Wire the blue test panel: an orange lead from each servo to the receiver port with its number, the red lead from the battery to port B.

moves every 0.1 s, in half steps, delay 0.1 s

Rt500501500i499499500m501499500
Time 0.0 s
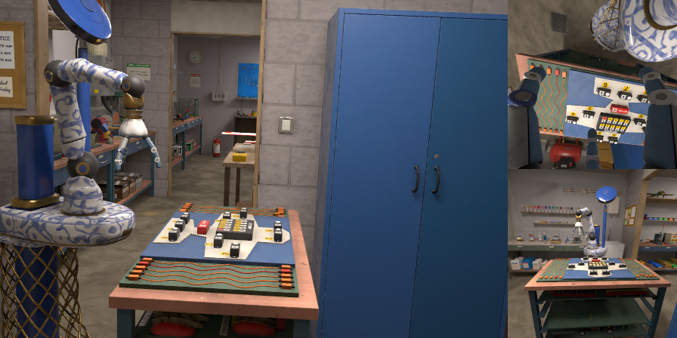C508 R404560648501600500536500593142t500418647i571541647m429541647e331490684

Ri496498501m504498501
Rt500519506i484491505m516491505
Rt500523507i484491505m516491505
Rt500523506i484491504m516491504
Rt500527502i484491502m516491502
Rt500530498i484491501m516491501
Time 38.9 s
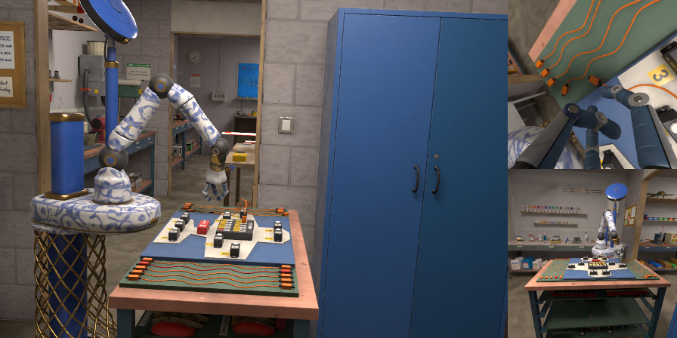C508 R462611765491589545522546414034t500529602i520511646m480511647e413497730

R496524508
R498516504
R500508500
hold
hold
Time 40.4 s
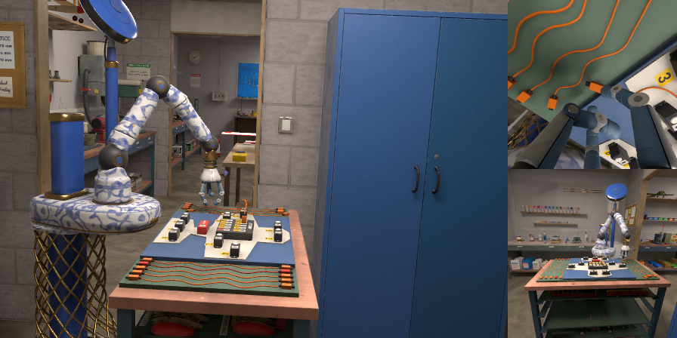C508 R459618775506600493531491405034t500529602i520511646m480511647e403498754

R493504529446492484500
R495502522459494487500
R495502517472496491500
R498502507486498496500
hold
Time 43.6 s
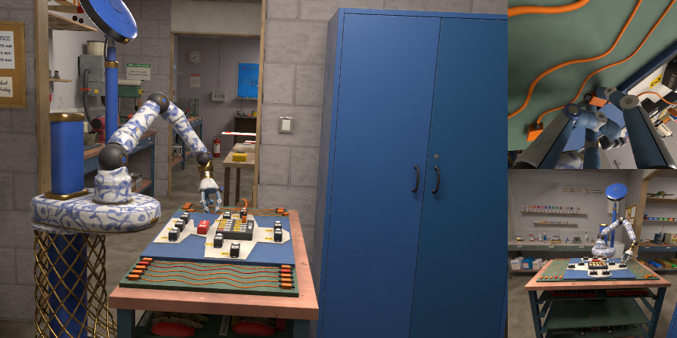C508 R460629776519587455534451420024t500529602i514507649m486506648e398514782

hold
Ri486494493m514496493
Rm514497494
Rm514498494
hold
hold
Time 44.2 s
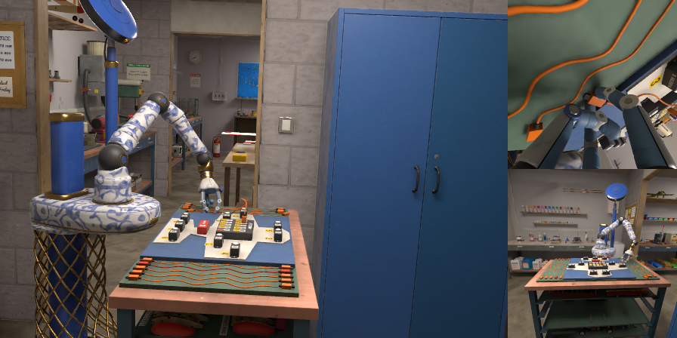C508 R460629776519587455534451420022t500529602i514505648m486504647e398514782

R498496501
R498488501
R500478500
R500470497
R500468497
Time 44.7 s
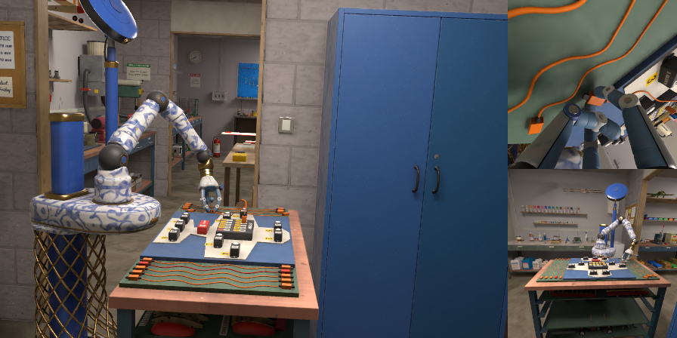C508 R460626776519587455534451420022t500529602i514503648m487503647e397513781

R498470494503498503500
R492480478509492508500
R487488459516486510500
R483492447522482511500
R480496444523480512500
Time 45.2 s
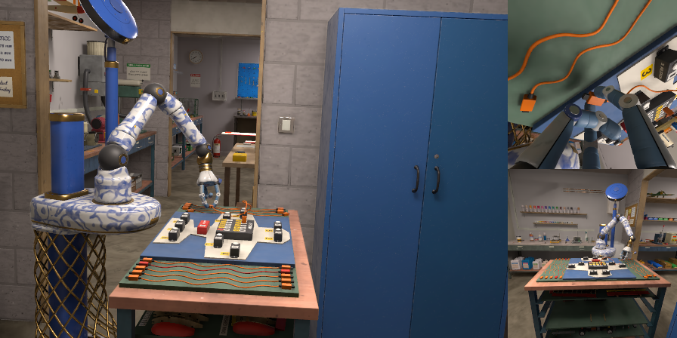C508 R458620771517591463542459419022t500529602i514503648m487503647e397505773

R484502451522482511500
R488510463518486509500
R494518479
R498524491
R500522500
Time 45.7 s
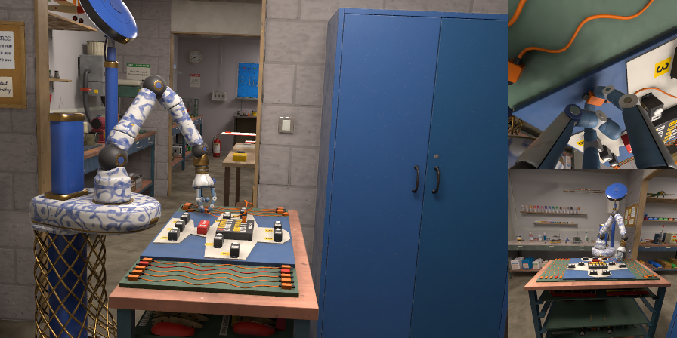C508 R455624761514597479555474420022t500529602i514503648m487503647e400498759

R500516500
hold
hold
Rt500500499
Rt500499500
Ri505503500m494504500
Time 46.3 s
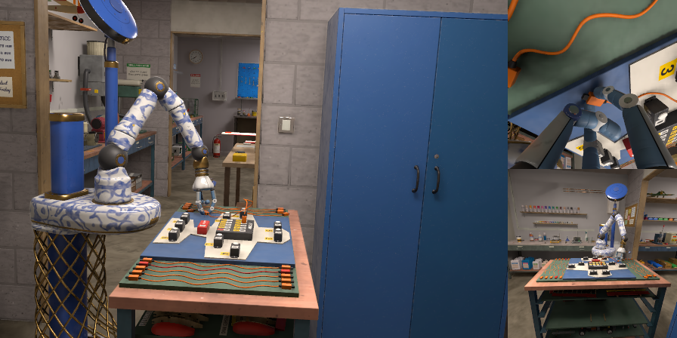C508 R455625761515597479554474420022t500528602i513503647m486503647e400499760

Ri506504499m494504499
Rt500500498m494504499
R500504500t500500497i508504499m493504499
Ri511505502m490505502
Rt500500499i514506504m489505503
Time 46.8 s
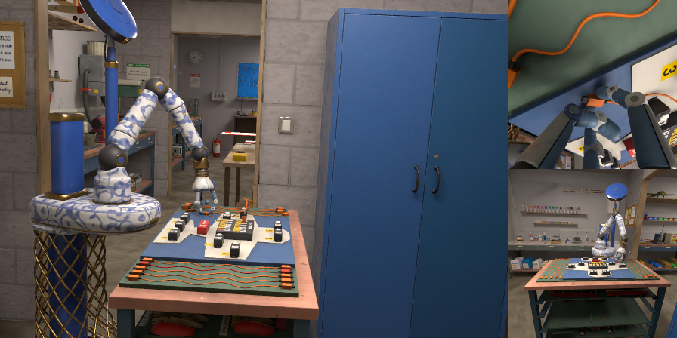C508 R455626761514597479554474420031t500528599i519507645m479507645e401499760

Ri509502503m494501503
Rt500500501i502499502m500497502
Rt500500502i496495501m505494501
Ri494495501m505494501
Rt500501502i494496501m506494500
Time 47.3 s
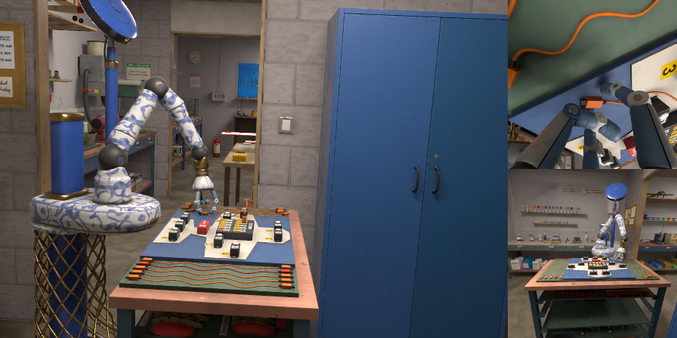C508 R455625761514597478554474420036t500528601i523508648m476508649e401499760

Ri492496500m509494498
hold
R497508500501500502500i497500498m504500497
R496500498i500501498
R497490497i502501498
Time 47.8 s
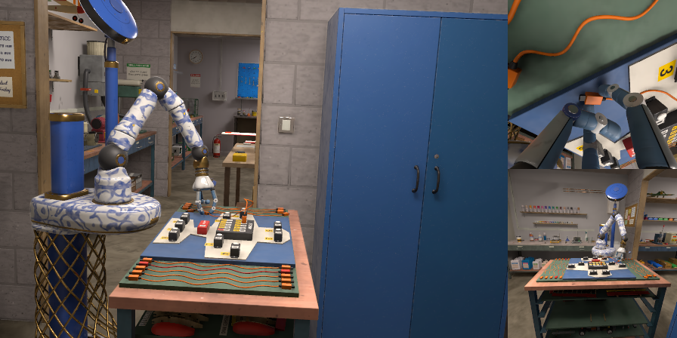C508 R455625762515597479554474420030t500529602i520508649m483504647e400499760

R502474496505500503500i501501498m498502500
R503478497505500503500i500502499m499503500
Ri499502500m499504500
Ri500503500m500504500
hold
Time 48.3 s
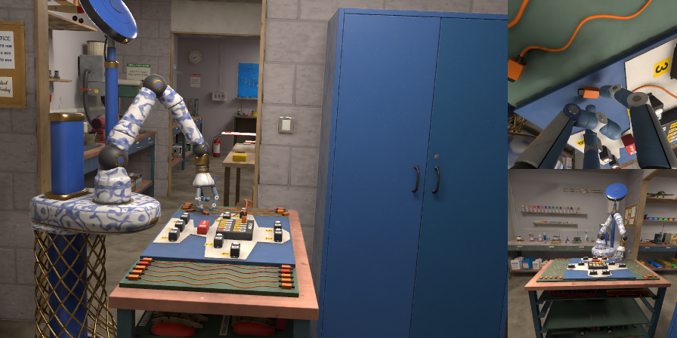C508 R455622761513597481555477420033t500529602i520510647m480509647e400497756

R504490492516500510500m500502500
R510476484534502524500i500501500
R517474476550504534500
R518482475559502537500
R520490476561502538500
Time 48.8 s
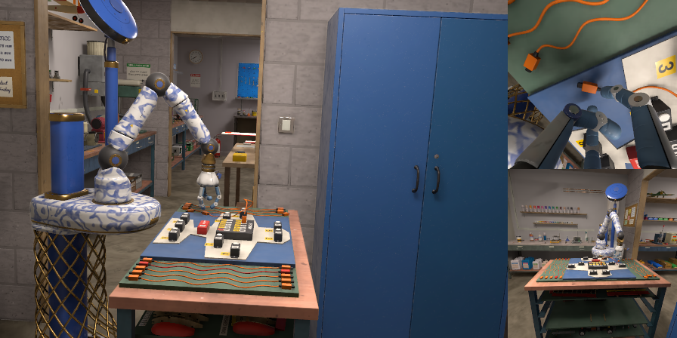C508 R457618758495600506555508417034t500529602i520511646m480511647e405495743

R521492475561502538500
R521494475559502537500
R520496476556502534500
R513498482545502528500
R509498485532502520500
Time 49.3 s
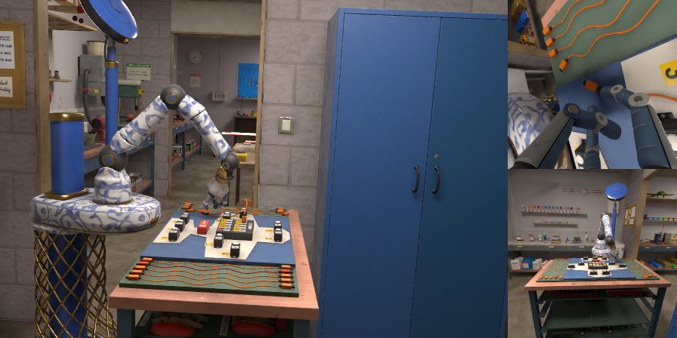C508 R461616753467578552543562434034t500529602i520512646m480511647e424506721

R504498492517502512500
hold
hold
hold
R493512513500482500500
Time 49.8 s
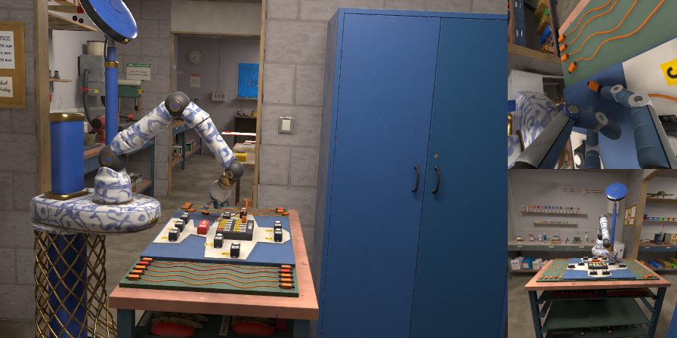C508 R461616752462570561537572441034t500529602i520512646m480511647e430513714

R486522527499466498500
R481530536500458500500
R479530535500458500500
R483524524500472500500
R487514513
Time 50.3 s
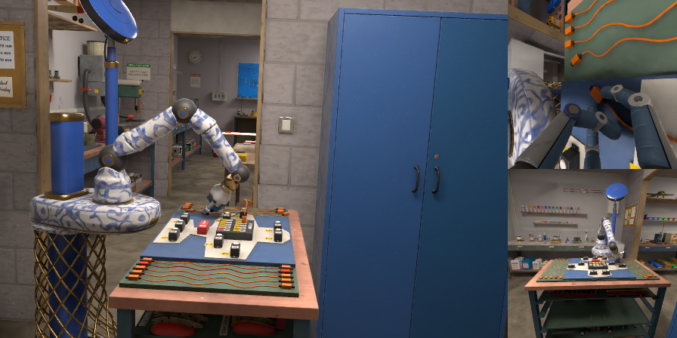C508 R457622759445570546553572455034t500529602i520512646m480511647e435519721

hold
hold
R500500500
hold
hold
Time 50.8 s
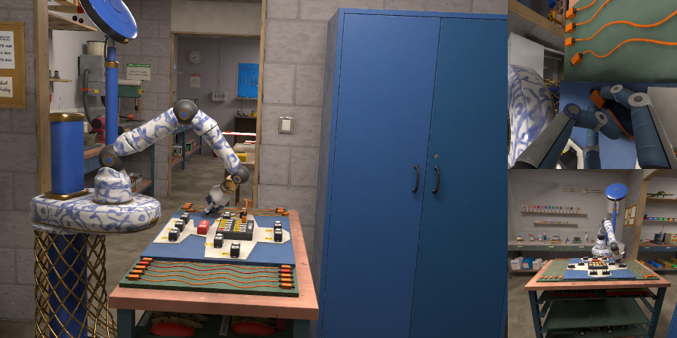C508 R455623760445570545554572456034t500529602i520512646m480511647e436520722

R500502500
R500506500
R500506500
R500506500
R500506500
R500508500
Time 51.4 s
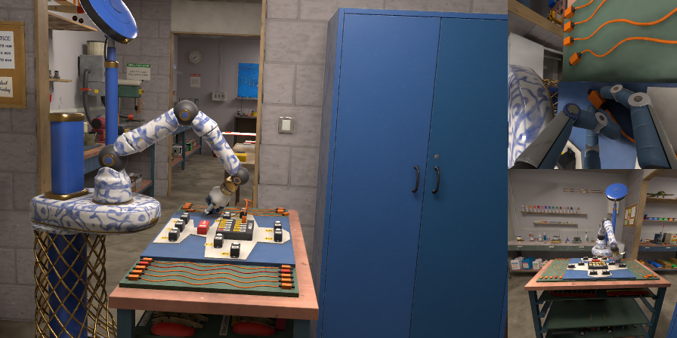C508 R456624760444570545554572456033t500529602i520511646m480511646e436521722

R500500500i500502501m500502501
Ri500504502m500505501
R498498501i500506503m500507502
Ri501507503m500507502
Rm500507501
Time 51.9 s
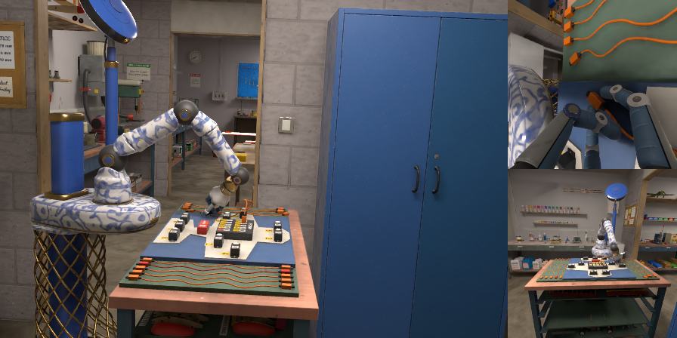C508 R456624760445570545554572456033t500529602i519511647m480511647e436521722

hold
Ri494496499m506496499
Ri492494499m507495500
hold
hold
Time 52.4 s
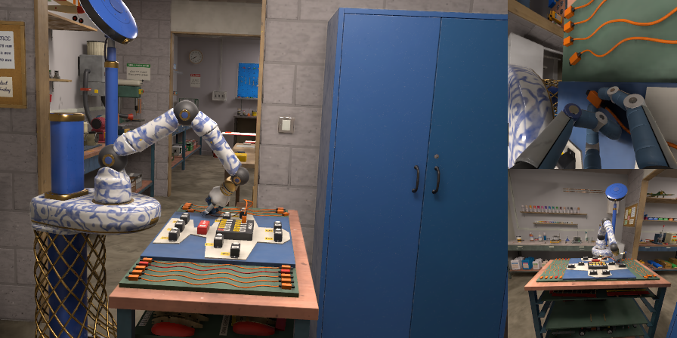C508 R456624760445570545554572456027t500529602i515508647m484509647e436521722

Ri496498500m504498500
Ri495499499m505498499
Ri494498499m506498499
Rm506498499
Ri494497499
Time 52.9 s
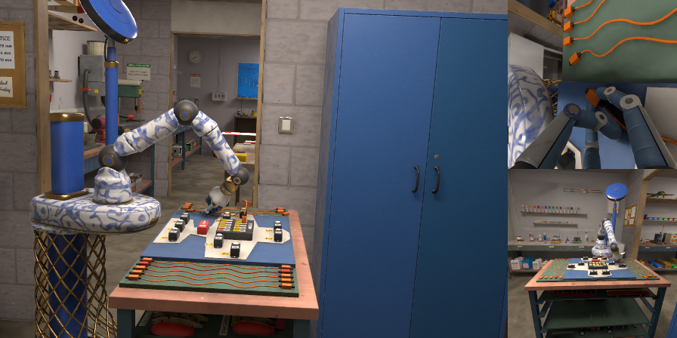C508 R455624760445570545554572456025t500529602i514506649m485507649e436521722

hold
hold
Ri488496494m514494493
Ri487496493m515494492
Rm515495493
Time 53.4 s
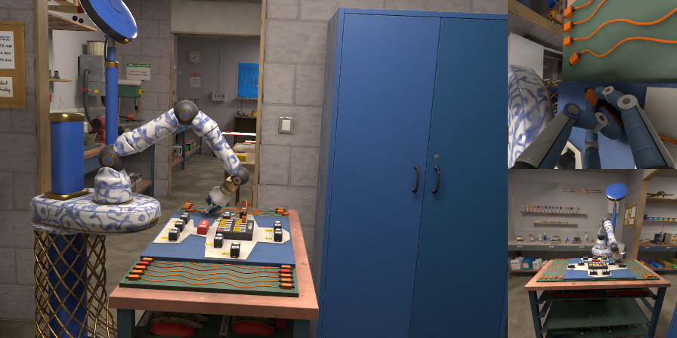C508 R456624760445570545554572456023t500529602i513503648m485504648e436521722

Ri488499495m514498494
hold
hold
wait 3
Rt500499498i486497493m515496493
Ri485497492m516495492
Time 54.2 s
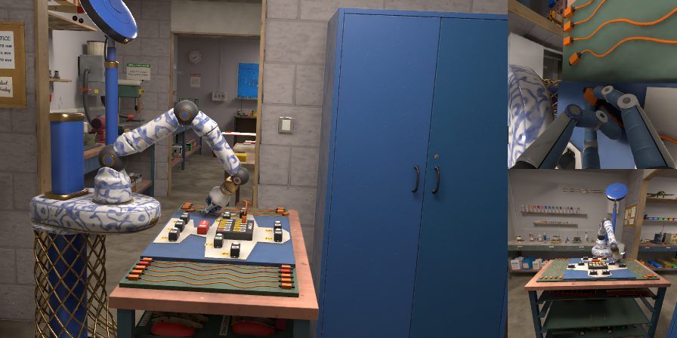C508 R455624760445570545554572456022t500529602i513502648m486504648e436521722

Rt500499499
Rt500500501i486498494m516497493
hold
Rt500500502m517498493
Ri486499494
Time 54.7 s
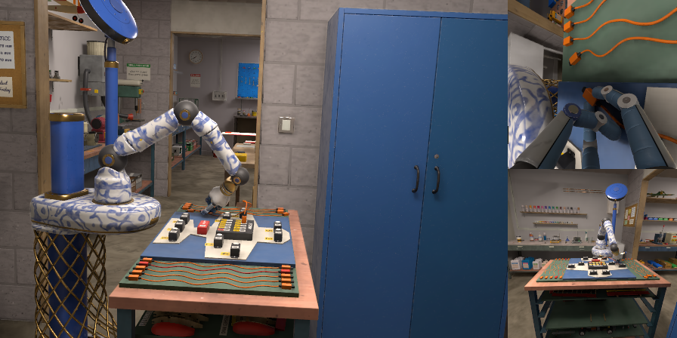C508 R455624760445570545554572456021t500528602i513501647m485502648e436521722

hold
hold
R500494500
R500488500
R500474500
R500458497497500500500
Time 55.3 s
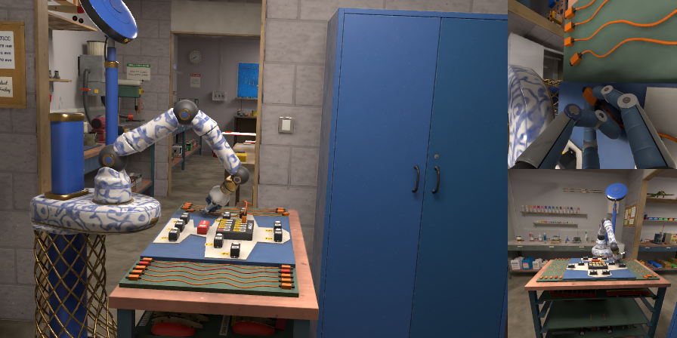C508 R456623760445570545554572456021t500528603i513501647m486502648e435519722

R507440489489502499500
R516428482483506498500
R530420468473508496500
R543418452464510493500
R557424436456514490500
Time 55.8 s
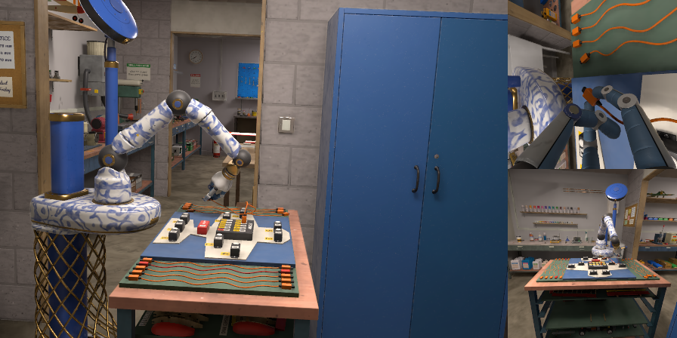C508 R459607755448576538554564445021t500528603i513501647m486502648e428510724

R566432426452518488500
R574440417447520486500
R579448413448520483500
R580456412448520480500
R581466409450520479500
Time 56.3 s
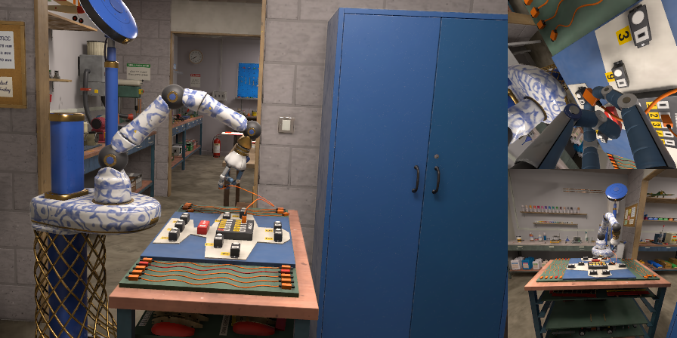C508 R477590735462592509547528416021t500528603i513501647m486502648e424506728

R582480408450522476500
R584496406450522473500
R584514406450522471500
R582528408452522469500
R582542408454520468500
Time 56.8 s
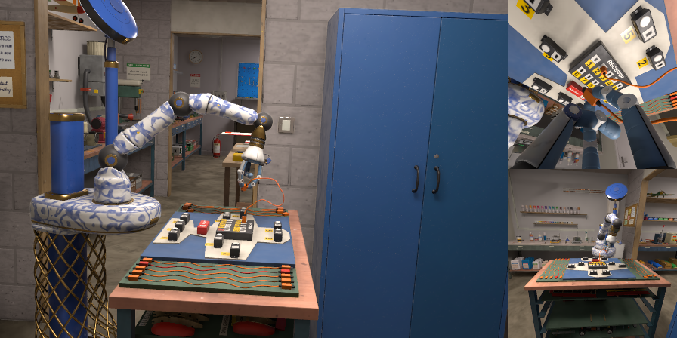C508 R501586707482594470526475407021t500528603i513501647m486502648e433517732

R581552409455518464500
R578556412458518464500
R571558419462516466500
R560560434468512470500
R547558447474508475500
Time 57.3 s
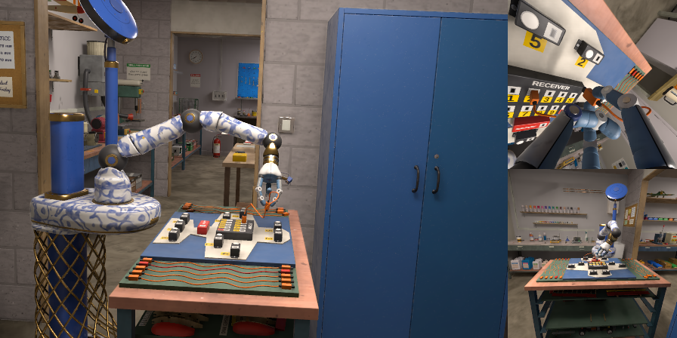C508 R520597685498581442500442419021t500528603i513501647m486502648e442531734

R531552465483504483500
R519546479490502490500
R510534490495500494500
R502524496
R500514500
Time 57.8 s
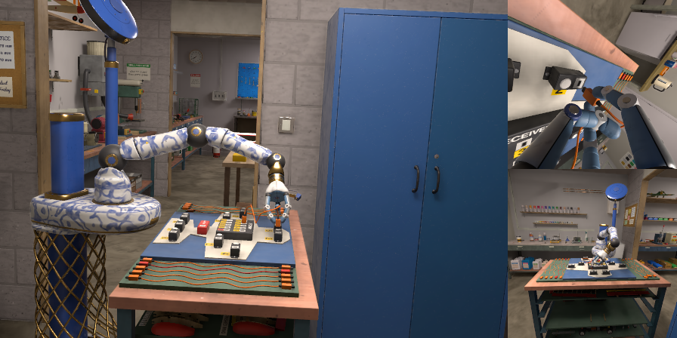C508 R527609676505572431488432428021t500528603i513501647m486502648e447543734

hold
hold
hold
R501502502496500501500
R503504503493502503500
